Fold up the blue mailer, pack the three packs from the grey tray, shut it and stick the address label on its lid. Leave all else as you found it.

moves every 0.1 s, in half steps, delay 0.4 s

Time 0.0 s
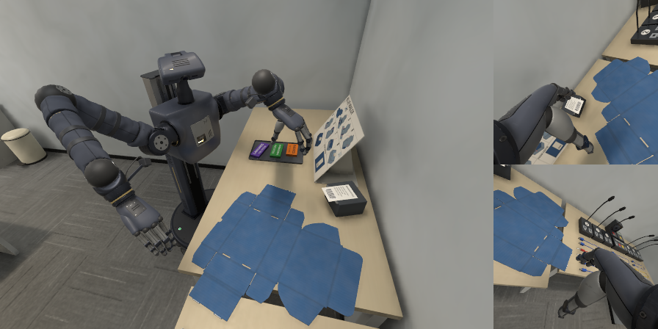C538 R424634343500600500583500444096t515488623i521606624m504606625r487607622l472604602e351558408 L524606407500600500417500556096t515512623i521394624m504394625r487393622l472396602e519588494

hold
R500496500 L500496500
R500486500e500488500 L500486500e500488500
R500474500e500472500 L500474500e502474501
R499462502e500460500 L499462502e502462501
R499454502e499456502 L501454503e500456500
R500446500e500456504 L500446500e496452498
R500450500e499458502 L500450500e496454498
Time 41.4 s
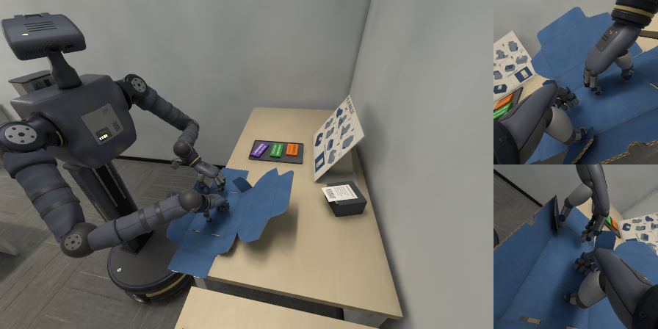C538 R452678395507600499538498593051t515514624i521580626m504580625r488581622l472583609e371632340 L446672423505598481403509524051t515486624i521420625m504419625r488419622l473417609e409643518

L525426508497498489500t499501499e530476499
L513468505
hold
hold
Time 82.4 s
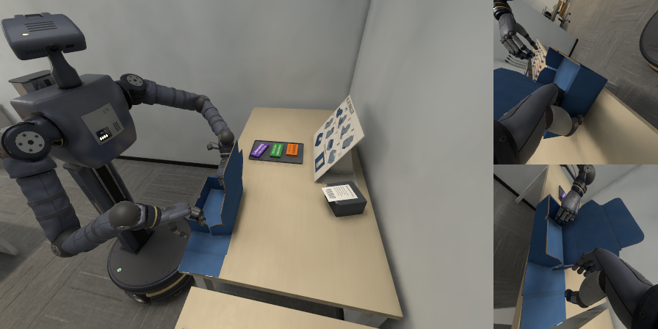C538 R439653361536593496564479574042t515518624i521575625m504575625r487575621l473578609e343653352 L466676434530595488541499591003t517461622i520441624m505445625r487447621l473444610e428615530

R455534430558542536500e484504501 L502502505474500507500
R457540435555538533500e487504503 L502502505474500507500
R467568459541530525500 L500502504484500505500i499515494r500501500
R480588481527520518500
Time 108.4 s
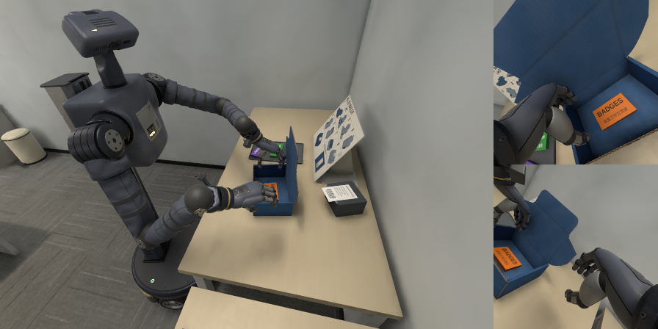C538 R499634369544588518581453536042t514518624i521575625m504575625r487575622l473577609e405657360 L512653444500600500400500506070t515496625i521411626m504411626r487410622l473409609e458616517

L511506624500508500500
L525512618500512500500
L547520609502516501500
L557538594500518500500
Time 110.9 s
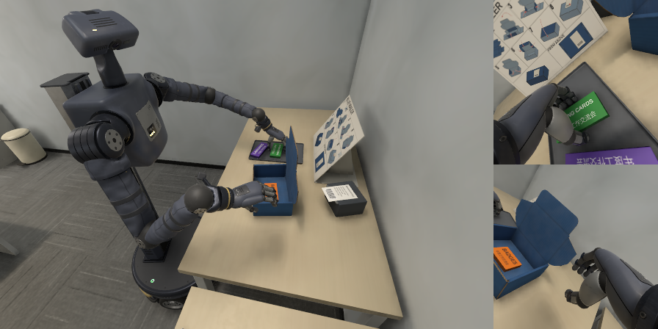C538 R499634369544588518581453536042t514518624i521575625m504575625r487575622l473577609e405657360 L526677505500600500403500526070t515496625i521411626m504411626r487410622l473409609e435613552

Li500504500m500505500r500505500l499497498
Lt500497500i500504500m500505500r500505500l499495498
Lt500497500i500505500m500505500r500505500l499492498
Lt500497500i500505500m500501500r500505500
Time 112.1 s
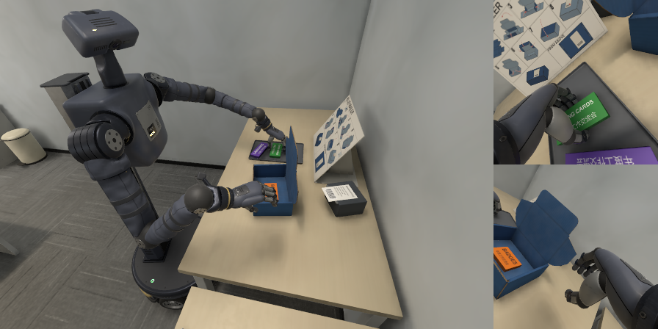C538 R499634369544588518581453536042t514518624i521575625m504575625r487575622l473577609e405657360 L526677505500600500403500526055t515491624i521422625m504422625r487422622l473410609e435613552

L500458500i500506500
hold
L500496500
hold
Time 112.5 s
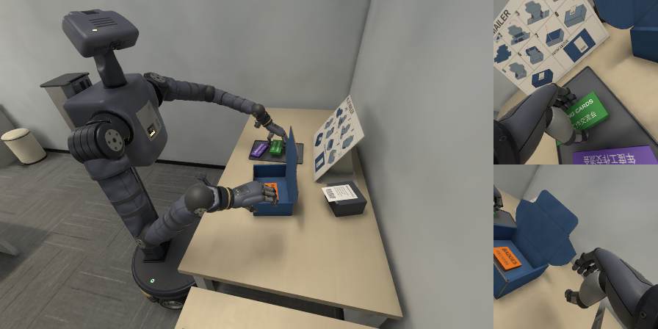C538 R499634369544588518581453536042t514518624i521575625m504575625r487575622l473577609e405657360 L526670505501600500403501526054t516491624i521422625m504422625r487422621l472410609e435610553

hold
L472470463500492500500
L445444427500484500500e500488504
L438438410500482500500
L447448401499484502500
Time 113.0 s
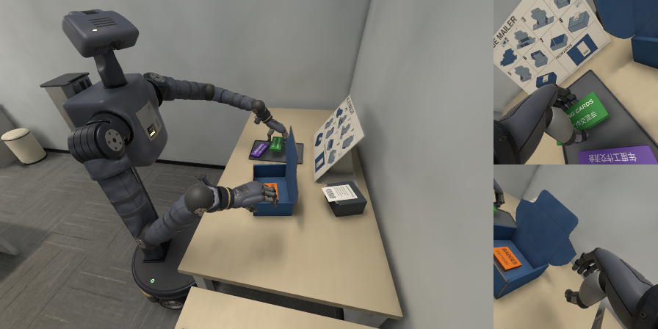C538 R500634369544588518581453536042t514518624i521575625m504575625r487575622l473577609e405657360 L526666505500600500403500526054t516491624i521422626m504422625r487422621l472410609e435609554

L467466389499488502500t499488499m501505499
L485482380502490501500
L494494376502494501500e565522416
L498498376500496500500e562516408
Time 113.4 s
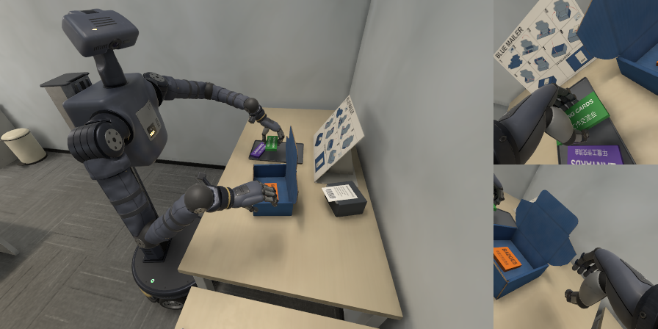C538 R499633369544588518581453536042t514518624i521575625m504575625r487575622l473577609e404657360 L517657493501600499401501517054t516491624i521422626m504422625r487422621l472410609e435607554

L500500377500494500500e557516401
L500500377500494500500e550516393
L500500377500496500500e543510389
L500504381500496500500e533506391
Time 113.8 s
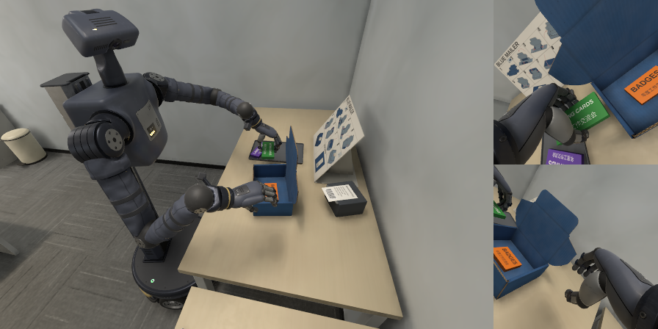C538 R500634369544588518581453536042t514518624i521575625m504575625r487575622l473577609e404657360 L512652467500600500400500509054t515491624i521422626m504422625r487422621l472410609e447612540

L500528403500496500500e517512410
L501552433
L499572466
L500578491
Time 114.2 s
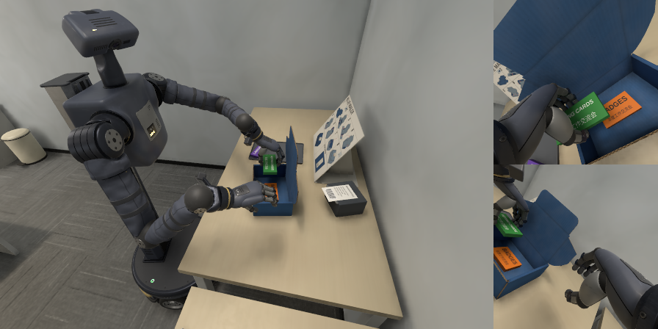C538 R500634369544588518581453536042t514518624i521575625m504575625r487575622l473577609e404657360 L512652440500600500400500505054t515491624i521422626m504422625r487422621l472410609e458615517

L499566502
L499542502
L499520502
hold
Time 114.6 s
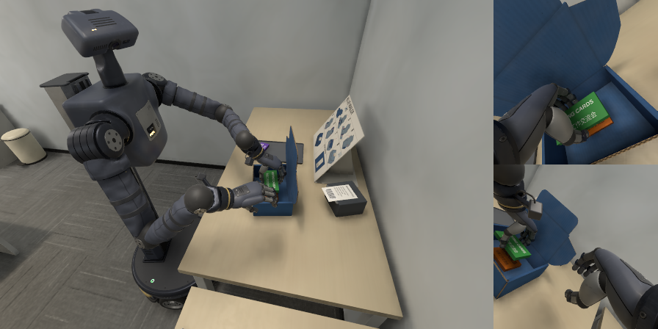C538 R499634369544588518581453536042t514518624i521575625m504575625r487575622l473577609e404657360 L512663424500600500400500503054t515491624i521422626m504422625r487422621l472410609e459619501

hold
hold
Lt499494500i500503500m500502500r500501500
Lt500499500i500501500m500501500r500501500
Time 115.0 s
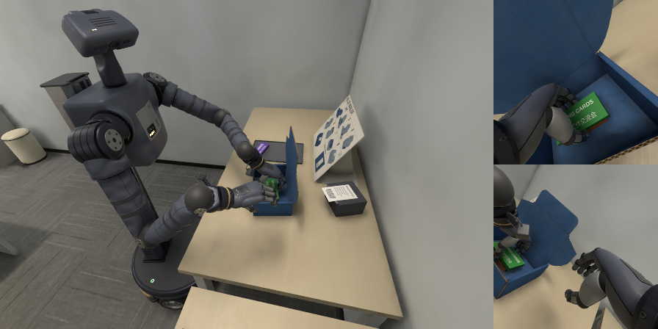C538 R499634369544588518581453536042t514518624i521575625m504575625r487575622l473577609e404657360 L512673424500600500400500503054t515491624i521422626m504422625r487422621l472410609e457624501

Lt500502500i500498500m500498500r500498500l500499499
Lt500503500i500497500m500497500r500497500l500497499
Lt500503500i500496500m500496500r500495500l500496498
Lt500504500i500493500m500493500r500492500l499495498
Lt500501500r500494500l500498499
Lt500498500l499500500
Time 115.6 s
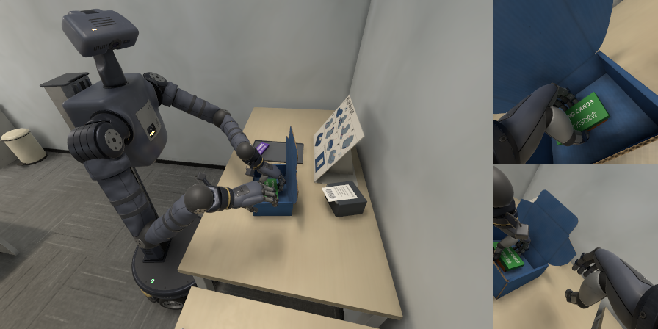C538 R499634369544588518581453536042t514518624i521575625m504575625r487575622l473577609e404657360 L512673424500600500400500503057t515493624i521421626m504421626r487421621l473410609e457624501

L500498500l500501501
L500496500l499500500
L500486500l500501500
L500470500e510484503
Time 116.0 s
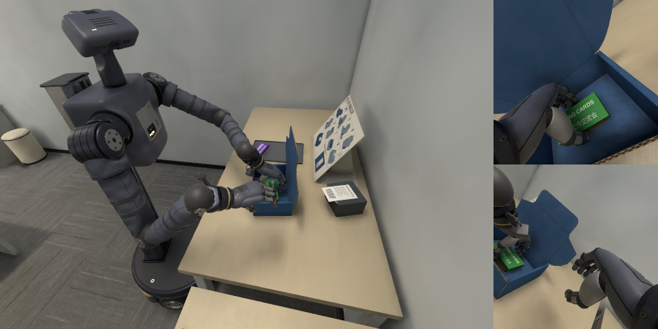C538 R499634369544588518581453536042t514518624i521575625m504575625r487575622l473577609e404657360 L512673424500600500400500503067t515496624i521414626m504414626r487413622l473409609e457624501

L500452500e515476505
L500438500e516474504
L499434520l500499500e511474523
L499434555500504500500e503474555
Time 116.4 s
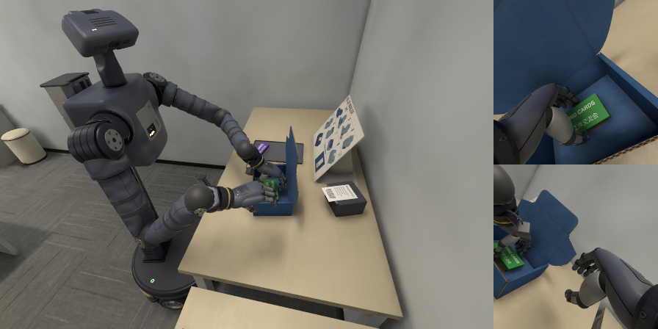C538 R499634369544588518581453536042t514518624i521575625m504575625r487575622l473577609e404657360 L512671424500600500400500503065t515494624i521413626m504413626r487413622l473411609e457623501

L497452590500508500500e490480589
L495480616500510500500e472486612
L495498628499512502500e457488620
L495502630499512502500e446484619
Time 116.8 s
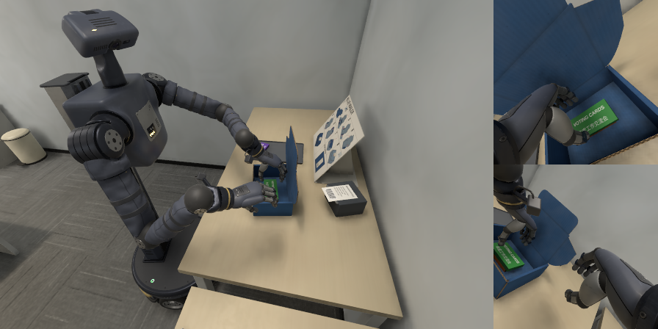C538 R499634369544588518581453536042t514518624i521575625m504575625r487575622l473577609e405657360 L512658427500600500400500504065t515493624i521413626m504413626r487413622l473410609e460618504

L495502630500512500500
L495500628500510500500
L493504629500512500500
L492508631500518500500
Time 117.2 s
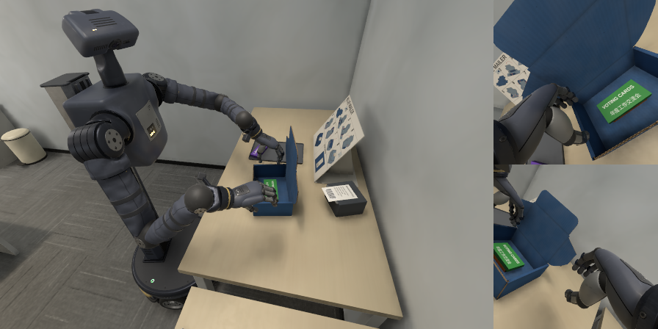C538 R500634369544588518581453536042t514518624i521575625m504575625r487575622l473577609e404657360 L511653453500600499401500512065t515493624i521413626m504413626r487413622l473410609e454614527

L486516628500526500500
L481522625500532500500e420452569
L479540613500532500500
L484562593500528500500
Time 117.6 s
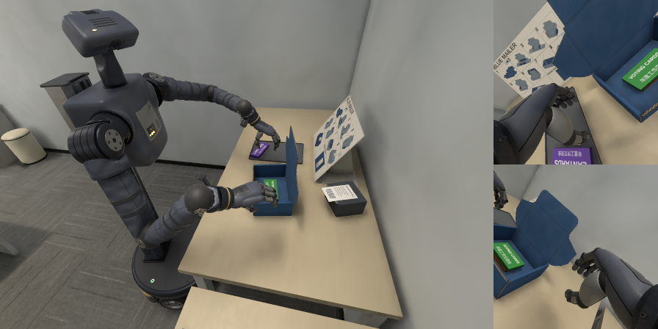C538 R499634369544588518581453536042t514518624i521575625m504575625r487575622l473577609e404657360 L510654482500600500402500522065t515493624i521413626m504413626r487413622l473410609e440609550

L487562561500520500500
L495532527
L500508504502502501500
hold
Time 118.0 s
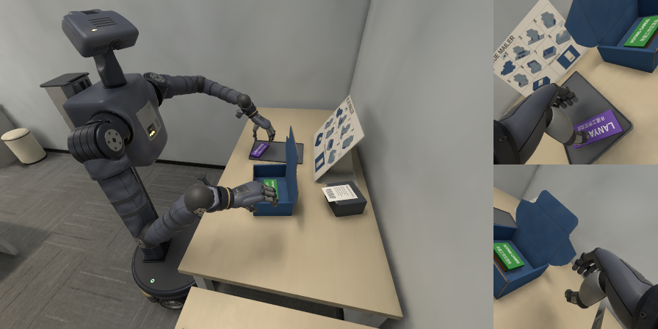C538 R499633369544588518581453536042t514518624i521575625m504575625r487575622l473577609e405657360 L506661508500600499410501543065t515493624i521413626m504413626r487413622l473410609e422601565

L499498497
L498510499
L498532499
L498542499
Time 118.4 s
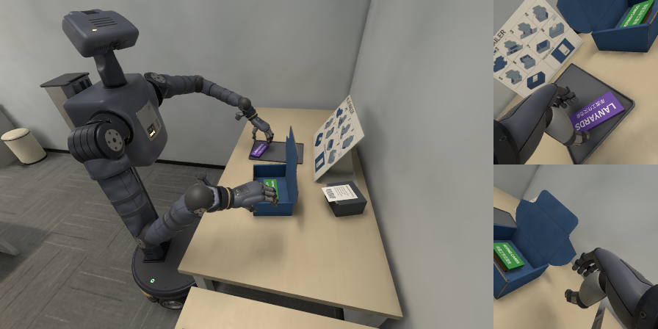C538 R499634369544588518581453536042t514518624i521575625m504575625r487575622l473577609e405657360 L505667513500600500413500549065t515493624i521413626m504413626r487413622l473410609e419601567

L500540500
L500528500
L500516500
hold
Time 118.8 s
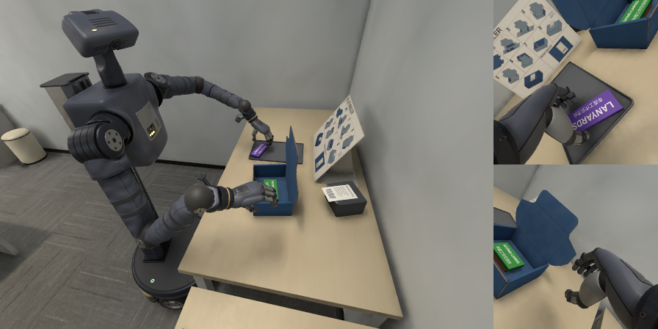C538 R499634369544588518581453536042t514518624i521575625m504575625r487575622l473577609e405657360 L505672513500600500413500549065t515493624i521413626m504413626r487413622l473410609e419602566

L500502500
hold
hold
hold
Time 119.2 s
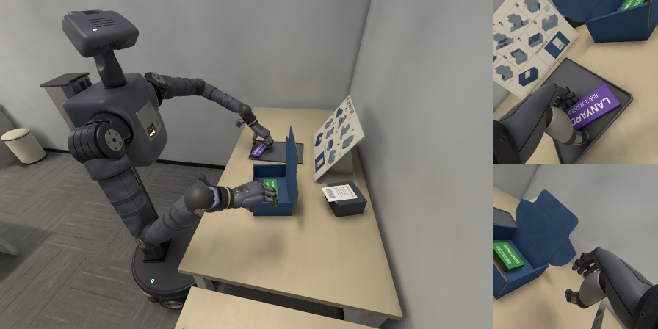C538 R499634369544588518581453536042t514518624i521575625m504575625r487575622l473577609e405657360 L505677513500600500413500549065t515493624i521413626m504413626r487413622l473410609e420604565

Lt500495500i500504500m500505500r500505500l500504500
hold
Lt500495500i500504500m500505500r500505500l500504500
Lt500495500i500505500m500505500r500505500l500504500
Li500505500m500505500r500505500l500505500
Lt500496500i500505500m500505500r500505500
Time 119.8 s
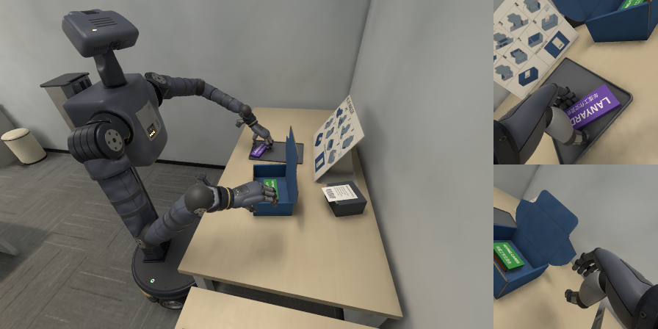C538 R499634369544588518581453536042t514518624i521575625m504575625r487575622l473577609e405657360 L505677513500600500413500549061t515491624i521415626m504416626r487416622l473413610e420605565

Lt499501500i500505500m500501500r500505500l500504500
Li500506500r500505500l500504500
Lt500496500i500501500m500501500r500501500l500506500
Lt500489499i500502499m500503499
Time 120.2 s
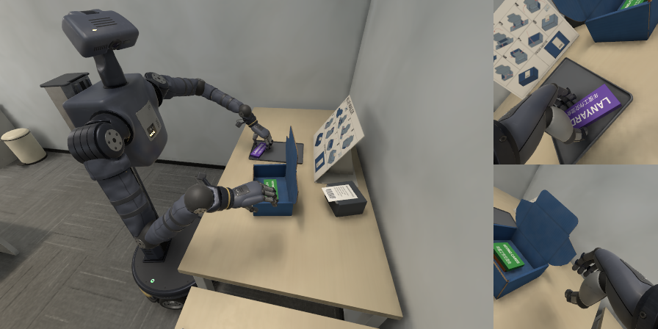C538 R499634369544588518581453536042t514518624i521575625m504575625r487575622l473577609e405657360 L505677513500600500413500549050t516487624i521421626m504421626r487422622l473419609e420605565

Lt501484498i500503499m500504499r500501500
Lt500487498i499505499r500501500
L500488500t500487498i499507499m500505499r500502500l500501500
L498466499t500488499
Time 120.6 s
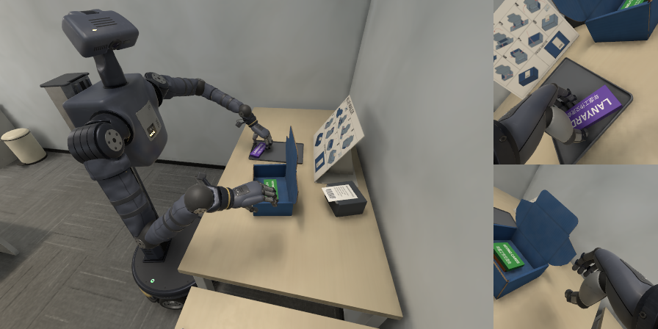C538 R499634369544588518581453536042t514518624i521575625m504575625r487575622l473577609e405657360 L505677513500600500413500549050t515488625i521424626m504423626r487424622l473425609e420605565

L500452500
L500448500i500507499
L500460500
L500480500
